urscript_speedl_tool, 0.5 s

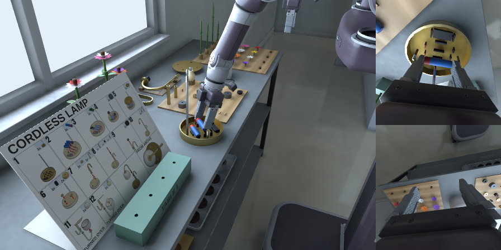R 458 367 1366, 0 100 0, -42 0 -91, 94. L 54 566 896, -25 96 -11, 36 -1 -93, 64. Base. Camera 1421, 0 55 84, 100 0 0

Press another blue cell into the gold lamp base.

speedl(in_tool([0.000, 0.000, 0.000, 0.00, 0.00, 0.00]), a=5) # right
rq_move(0) # right
speedl(in_tool([-0.001, -0.004, 0.007, 0.04, 0.00, 0.01]), a=5) # left
rq_move(93) # left
set_base([0.000, 0.000, 0.000])
